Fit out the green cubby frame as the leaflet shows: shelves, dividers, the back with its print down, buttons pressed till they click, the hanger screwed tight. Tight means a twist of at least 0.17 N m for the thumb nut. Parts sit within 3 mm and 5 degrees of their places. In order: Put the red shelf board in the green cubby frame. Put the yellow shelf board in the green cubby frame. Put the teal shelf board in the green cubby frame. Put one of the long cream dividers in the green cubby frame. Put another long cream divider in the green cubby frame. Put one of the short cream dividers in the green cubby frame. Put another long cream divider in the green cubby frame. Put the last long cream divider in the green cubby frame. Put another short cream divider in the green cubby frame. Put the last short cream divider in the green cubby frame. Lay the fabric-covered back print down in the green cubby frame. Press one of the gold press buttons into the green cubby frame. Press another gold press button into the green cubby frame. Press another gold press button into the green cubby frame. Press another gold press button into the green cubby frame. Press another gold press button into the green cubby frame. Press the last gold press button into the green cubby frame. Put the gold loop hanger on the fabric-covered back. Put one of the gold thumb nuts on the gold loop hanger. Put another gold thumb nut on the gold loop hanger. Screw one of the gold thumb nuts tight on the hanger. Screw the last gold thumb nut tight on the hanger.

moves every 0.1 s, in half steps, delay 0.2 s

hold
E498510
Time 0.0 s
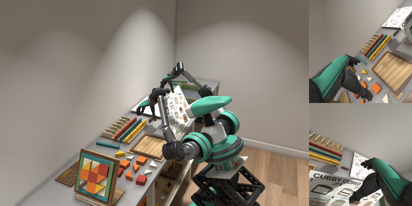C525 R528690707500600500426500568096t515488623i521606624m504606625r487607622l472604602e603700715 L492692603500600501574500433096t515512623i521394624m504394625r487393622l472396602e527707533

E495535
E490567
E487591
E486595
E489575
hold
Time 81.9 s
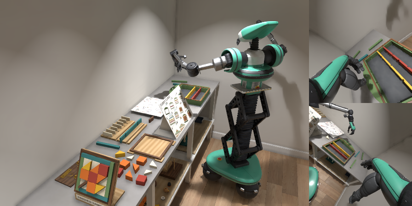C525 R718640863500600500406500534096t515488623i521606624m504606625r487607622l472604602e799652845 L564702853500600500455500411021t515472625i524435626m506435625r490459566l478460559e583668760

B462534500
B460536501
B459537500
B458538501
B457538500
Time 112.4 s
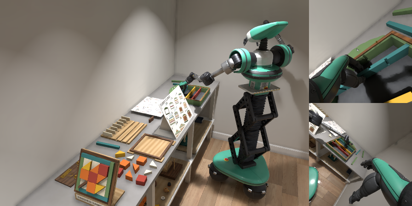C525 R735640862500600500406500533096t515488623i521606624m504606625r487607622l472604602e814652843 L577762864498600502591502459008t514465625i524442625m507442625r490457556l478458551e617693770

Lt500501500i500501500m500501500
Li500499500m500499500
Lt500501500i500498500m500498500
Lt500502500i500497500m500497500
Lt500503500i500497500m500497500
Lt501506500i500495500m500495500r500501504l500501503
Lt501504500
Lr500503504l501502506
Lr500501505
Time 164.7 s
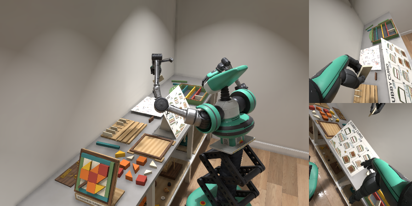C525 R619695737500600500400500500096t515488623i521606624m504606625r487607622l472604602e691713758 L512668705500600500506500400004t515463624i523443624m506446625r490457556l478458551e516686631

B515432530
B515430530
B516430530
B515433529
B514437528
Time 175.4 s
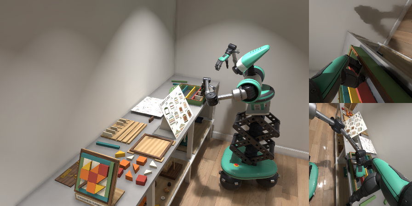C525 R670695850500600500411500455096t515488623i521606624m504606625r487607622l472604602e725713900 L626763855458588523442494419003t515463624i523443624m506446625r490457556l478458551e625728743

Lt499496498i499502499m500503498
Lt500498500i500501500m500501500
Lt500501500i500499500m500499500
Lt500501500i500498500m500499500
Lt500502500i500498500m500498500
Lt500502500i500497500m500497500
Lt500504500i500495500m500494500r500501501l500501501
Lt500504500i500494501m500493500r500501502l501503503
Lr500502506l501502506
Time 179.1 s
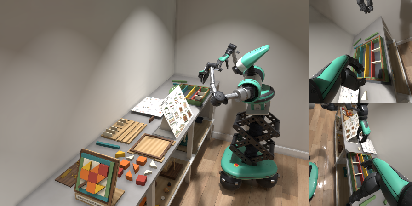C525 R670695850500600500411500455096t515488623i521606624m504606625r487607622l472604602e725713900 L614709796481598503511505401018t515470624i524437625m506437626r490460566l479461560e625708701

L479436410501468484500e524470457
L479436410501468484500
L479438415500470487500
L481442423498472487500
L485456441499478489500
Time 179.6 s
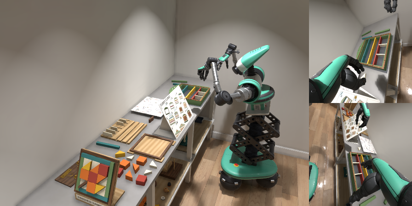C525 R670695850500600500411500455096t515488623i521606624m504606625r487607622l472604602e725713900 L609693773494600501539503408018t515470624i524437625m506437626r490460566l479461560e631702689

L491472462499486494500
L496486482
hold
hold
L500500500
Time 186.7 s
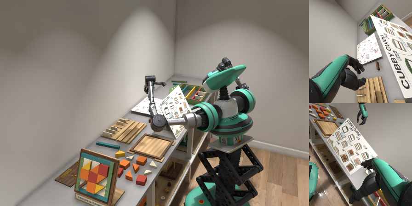C525 R620695738500600500400500504096t515488623i521606624m504606625r487607622l472604602e692713756 L492705698483598505488503401018t515470624i524437625m506437626r490460566l479461560e509706606

L412562514504512518500
L413560512504512518500
L414560515504514515500
L412560514504514515500e498510516
L412562514504514518500e496514527
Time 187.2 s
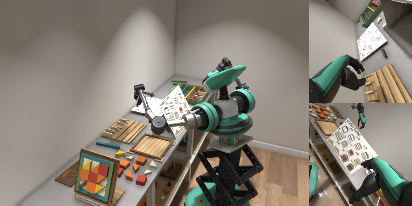C525 R620695738500600500400500504096t515488623i521606624m504606625r487607622l472604602e692713756 L469721701469595510476503403018t515470624i524437625m506437626r490460566l479461560e509710606

L412560514504512518500e497516532
L414562515504514518500
L415562513506514519500
L420564512505514521500
L434566510502510514500
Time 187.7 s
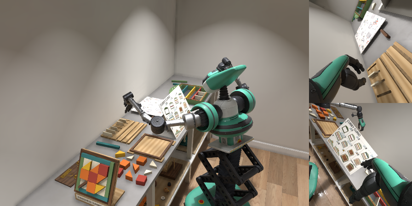C525 R620695738500600500400500504096t515488623i521606624m504606625r487607622l472604602e692713756 L446737704458589518464501407018t515470624i524437625m506437626r490460566l479461560e508714614

L454562509501506508500
L475548507
L490532503
L497516500
hold
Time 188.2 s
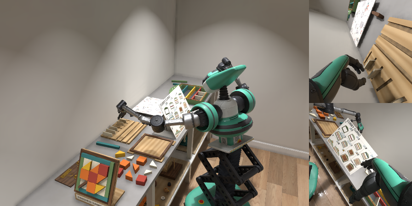C525 R619695739500600500400500504096t515488623i521606624m504606625r487607622l472604602e692713756 L433752706452585522458500409018t515470624i524437625m506437626r490460566l479461560e509719625

hold
hold
L500506500
L500516500501500498500
L500530500
L500536500
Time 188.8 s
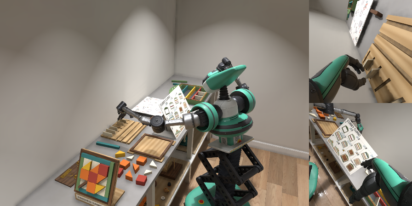C525 R620695739500600500400500504096t515488623i521606624m504606625r487607622l472604602e692713756 L433754706452585522458500409018t515470624i524437625m506437626r490460566l479461560e509720625

L500538500
L501532498
L501524498
L501516498
L500508500
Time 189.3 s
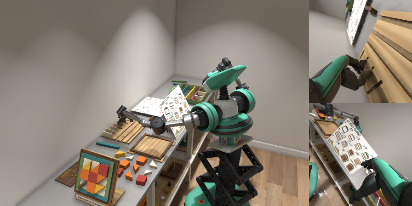C525 R619695739500600500400500504096t515488623i521606624m504606625r487607622l472604602e692713756 L433763706453585522458500409018t515470624i524437625m506437626r490460566l479461560e510723626

hold
hold
Lt500497500i500503500m500503500
Lt500495500i500505500m500506500
Lt500495500i500505500
Lt500495500i500506500m500506500
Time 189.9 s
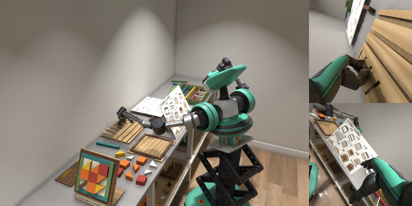C525 R620695738500600500400500504096t515488623i521606624m504606625r487607622l472604602e692713756 L433764706453585522458500409015t515468624i524438626m506438626r490460566l479461560e510724626

Lt500496500i500506500m500506500
Lt500495500i500506500m500506500
Lt500498499i500502499m500502499
Lt501493497i499502498m500503497r500500499l500500499
Lt501489496i499504498m500504497r500500497l500500497
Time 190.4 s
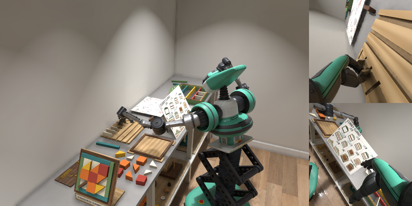C525 R620695739500600500400500504096t515488623i521606624m504606625r487607622l472604602e692713756 L433764707453585522458501409004t515464625i524445626m506446627r490460566l479461560e510724626

Lt501490497
Lt501492498i499504499r500500497l501500497
Lt501491498r500500497
Lt501491497r500500497l501499498
Lt500494498i499503499m499503498r500500497l500500498
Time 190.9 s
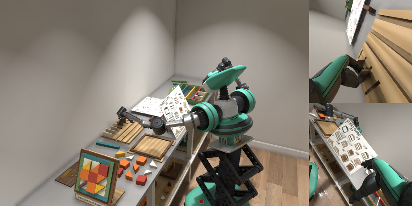C525 R620695739500600500400500504096t515488623i521606624m504606625r487607622l472604602e692713756 L433764706453585522458500409003t515463624i524445626m507445626r490460562l479460556e510724626

L500498500r500499498l500500498
L500492500l500499498
L500478500t501494498i500503499
L500458500m500503499r499498499
L506436499
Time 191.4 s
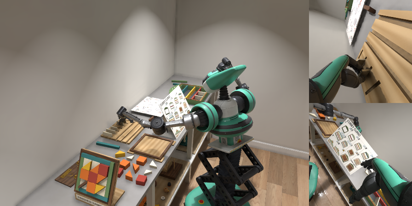C525 R619695739500600500400500504096t515488623i521606624m504606625r487607622l472604602e692713756 L433764706453585522458500409003t515463624i523445626m506445625r490460559l479459553e510724626

L517418500e492470480
L534408500498496496500
L554408504496490488500
L568412504496486482500
L577412506497486480500t501493498m500504499
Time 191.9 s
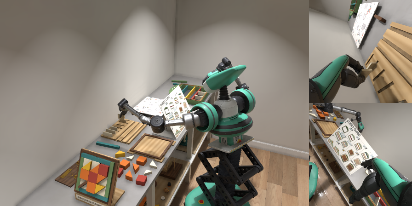C525 R619695738500600500400500504096t515488623i521606624m504606625r487607622l472604602e692713756 L438745707454586521460500408003t515463624i524445626m506445626r490458558l479459553e508718622

L579414502496486482500t501492498i499504499
L579414502497488483500t501491498m500505498r500499499l500500499
L581414503497488483500r500499498
L580412505496486482500i499505498e499468502
L580412505496486482500t501492497l500499499
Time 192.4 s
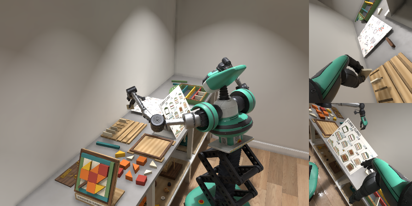C525 R620695738500600500400500504096t515488623i521606624m504606625r487607622l472604602e692713756 L458724708465593513471503404003t515463624i524445626m507445626r490457558l478459552e508712616

L578414504496486482500
L578416504497488483500
L578414504497488483500
L579414502497488483500t501493498i499503499m499504498
L581414503496486482500t501492498
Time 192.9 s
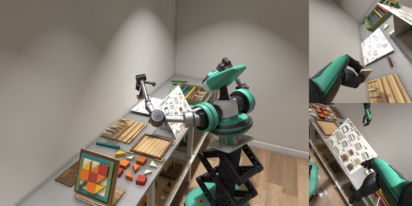C525 R620695738500600500400500504096t515488623i521606624m504606625r487607622l472604602e692713756 L478702709478597507484504401003t515463624i524445625m507445626r490457556l478458551e508705619

L580414505496486482500
L578414504496486482500t501494498m500503498r500500501l501501501
L577416503496488485500
L574420503496488485500r500501501l501501501e515448538
L562432502496490488500l500500501
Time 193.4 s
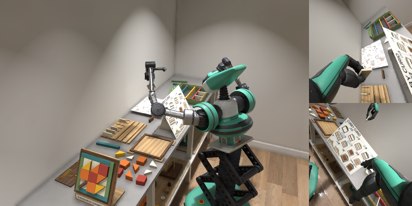C525 R620695739500600500400500504096t515488623i521606624m504606625r487607622l472604602e692713756 L499681710492600502496502400003t515463624i524445626m507445626r490457557l478459552e509696628

L546450501497492490500
L526472501499496494500e509476509
L510488500
hold
hold
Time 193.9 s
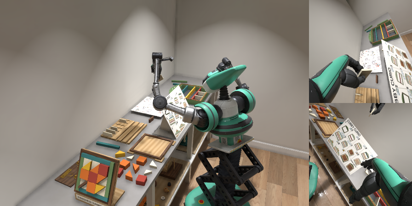C525 R620695739500600500400500504096t515488623i521606624m504606625r487607622l472604602e692713756 L511667710500600500503500400003t515463624i524445626m507445625r490458558l478459553e512685635

hold
hold
B501494503
B503484508
B505471514
B507460519
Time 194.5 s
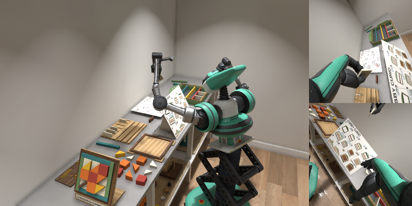C525 R619695739500600500400500504096t515488623i521606624m504606625r487607622l472604602e692713757 L511668710500600500504500400003t515463624i524445626m507445625r490458558l478459553e512685635

B509449524
B511442529
B513436532
B514433533
B514431533
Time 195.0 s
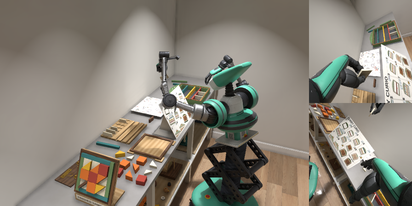C525 R628695755500600500400500496096t515488623i521606624m504606625r487607622l472604602e698713776 L523667718500600500512500401003t515463624i524445626m507445625r490458558l478459553e528685642

B513433533
B512436532
B511442528
B509450524
B507460519
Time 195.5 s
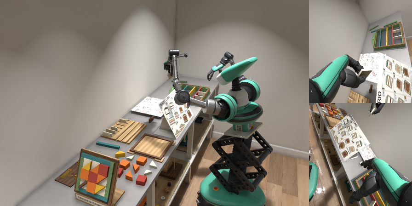C525 R638695780500600500401500484096t515488623i521606624m504606625r487607622l472604602e704713808 L537667730500600500523500403003t515463624i524445626m507445625r490458558l478459553e550685655

B505472514
B503484508
B501492504
B499491505
B498482509
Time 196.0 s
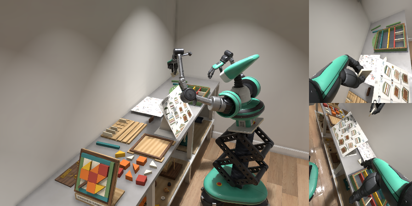C525 R641695791500600499402500479096t515488623i521606624m504606625r487607622l472604602e706713825 L543667737500600500528500404003t515463624i524445626m507445625r490458558l478459553e562685663

B498471514
B498461518
B497454522
B496447525
B496442528
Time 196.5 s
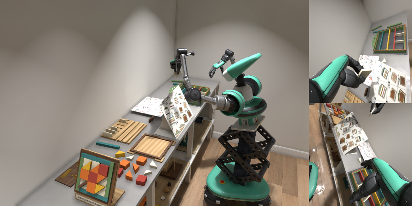C525 R646695798500600500403500475096t515488623i521606624m504606625r487607622l472604602e709713834 L550667739500600500532500405003t515463624i524445626m507445625r490458558l478459553e571685667

B496439530
B496437531
B496437531
B496439530
B496443527
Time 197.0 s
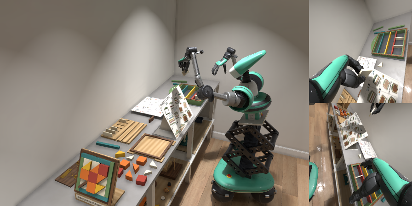C525 R656695816500600500406500465096t515488623i521606624m504606625r487607622l472604602e715713858 L567667748500600500542500409003t515463624i524445626m507445625r490458558l478459553e594685678

B497449524
B497456521
B498465517
B498474513
B499485508
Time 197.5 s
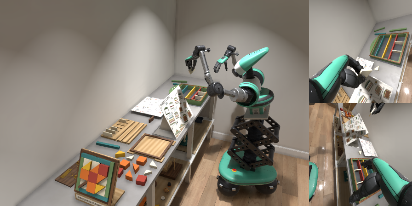C525 R663695834500600500410500457096t515488623i521606624m504606625r487607622l472604602e718713881 L581667758500600500549500413003t515463624i524445626m507445625r490458558l478459553e615685690

hold
L497500495
hold
hold
hold
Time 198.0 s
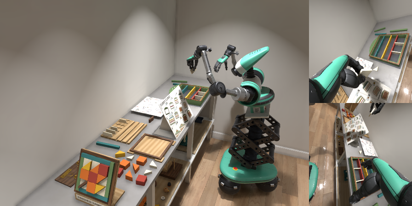C525 R664695836500600500411500455096t515488623i521606624m504606625r487607622l472604602e719713887 L583667759500600500551500414003t515463624i524445626m507445625r490458558l478459553e620685694

hold
hold
hold
L503508510501504502500
L508520525500508504500
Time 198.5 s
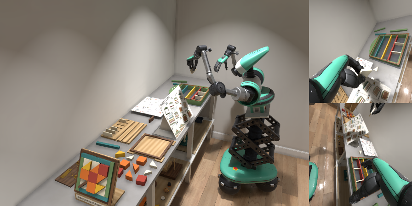C525 R664695836500600500411500455096t515488623i521606624m504606625r487607622l472604602e719713887 L583667759500600500551500414003t515463624i524445626m507445625r490458558l478459553e620685694

L514538549498514510500
L519552566498520514500
L522562578500524518500
L522566583502526517500
L523568584502526517500t500493498m499503499
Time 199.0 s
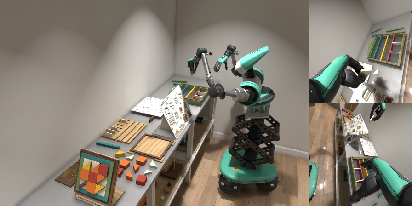C525 R664695836500600500411500455096t515488623i521606624m504606625r487607622l472604602e719713887 L586676770492600499541503409003t515463624i524445626m507445625r490458558l478459553e619689695

L524570586500526518500t500492498e491530518
L526570585500528518500t500493498
L525570584500528518500t501492498r500499499l501500499
L523570584501526520500i499504498m500505498
L523570584501526520500
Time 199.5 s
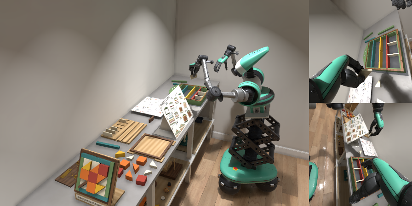C525 R664695836500600500411500455096t515488623i521606624m504606625r487607622l472604602e718713887 L591693792477597503517507402003t515463624i524445626m506445626r490458558l478459553e616697700

L523568584502526517500
L525568584502528517500r500500499l500499499
L523570584501528520500
L523570584501526520500e499524545
L523570584500526518500
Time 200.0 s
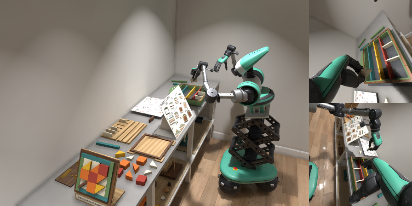C525 R664695836500600500411500455096t515488623i521606624m504606625r487607622l472604602e718713887 L596711814463592510493507401003t515463624i524445625m506445626r490457557l478458551e614706710

L523568584500526518500
L522570583501526520500
L522570583501526520500
L520570579501528520500
L519570571501528520500
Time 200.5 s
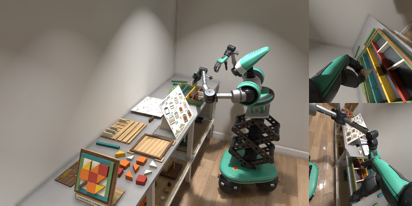C525 R664695836500600500411500455096t515488623i521606624m504606625r487607622l472604602e719713887 L601729835451585518469503405003t515463624i524445625m506445626r490457556l478458551e614712723

L512566552502520513500
L508560534
L502544514
L502532504t500494498i500503499m500503498
Lr500500501l500501501
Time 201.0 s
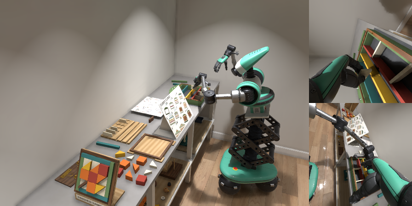C525 R664695836500600500411500455096t515488623i521606624m504606625r487607622l472604602e719713887 L604745850446580527454499411003t515463624i524445625m506445626r490457556l478458551e617720734

L500504500l500501502
Lr500500502
hold
hold
L500502500501496502500e499494498
L499506503504492503500
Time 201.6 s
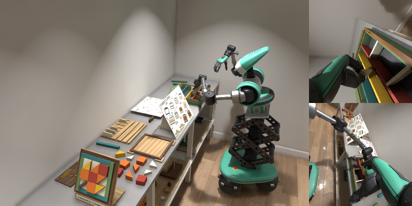C525 R664695836500600500411500455096t515488623i521606624m504606625r487607622l472604602e719713887 L604748850446580527454499411003t515463624i524445625m507445625r490457558l478459553e618722734

L499506503504488503500
L499508503503488501500
L499510503
L501514502501498502500
L502514499502500504500
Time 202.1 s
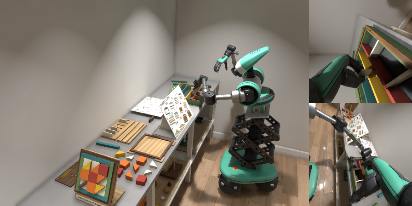C525 R664695836500600500411500455096t515488623i521606624m504606625r487607622l472604602e719713887 L604749851443579525461500408003t515463624i524445625m507445625r490457558l478459553e618722734

L502510499
L501506497501504502500
L498502496501510502500
L497500495501512502500
L497500495500510500500t501494498
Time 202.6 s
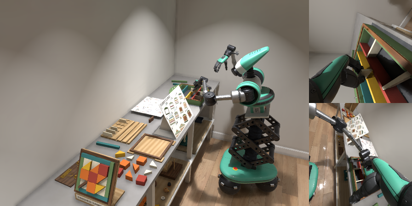C525 R664695836500600500411500455096t515488623i521606624m504606625r487607622l472604602e719713887 L604752851442577525461501408003t515463624i524445625m507445625r490457558l478459553e618723734

L502502499499502498500
L504504500499494498500
L505502502
hold
hold
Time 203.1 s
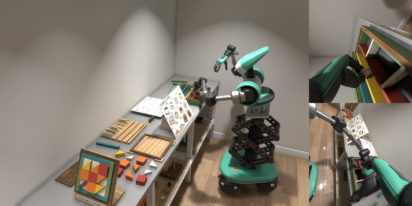C525 R664695836500600500411500455096t515488623i521606624m504606625r487607622l472604602e719713887 L604753850443577528457501410003t515463624i524444625m507445625r490457558l478459553e618724733

hold
L500498500496502497500
L500500500495504494500
L500500500494504492500
L498502501496502491500
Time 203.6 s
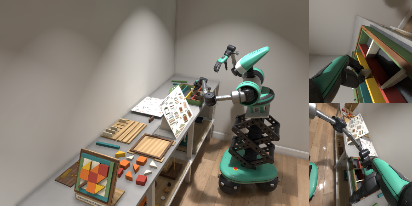C525 R664695836500600500411500455096t515488623i521606624m504606625r487607622l472604602e719713887 L604753850444578527457500410003t515463624i524445625m507445625r490457558l478459553e618724733

L498500501497502493500
L498500501497504495500
L500498500498504496500
L501498502498504496500
L496502502497500493500
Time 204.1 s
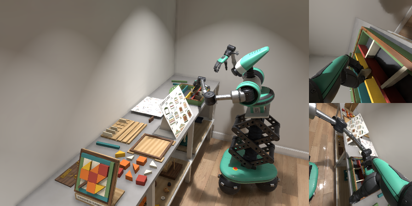C525 R664695836500600500411500455096t515488623i521606624m504606625r487607622l472604602e719713887 L604754851450583525455500411003t515463624i524445625m507445625r490457558l478459553e618723735

L496504502495498489500
L496504500
hold
hold
hold
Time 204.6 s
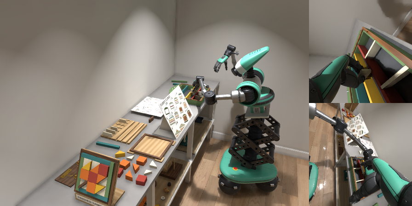C525 R664695836500600500411500455096t515488623i521606624m504606625r487607622l472604602e719713887 L603754851455586523454500411003t515463624i524445625m507445625r490457558l478459553e619723737

L500504500501500497500t502493498
L498510501
L497520499
L500526500
L500530500
L500528500
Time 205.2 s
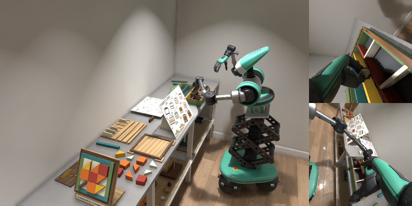C525 R664695836500600500411500455096t515488623i521606624m504606625r487607622l472604602e719713887 L603756851456587524454501411003t516463624i524445625m507445625r490457558l478459553e619724736

L502524499
L502516499
hold
L502504499t501492498m499504499
L502504499t501491497r500500499l501500499
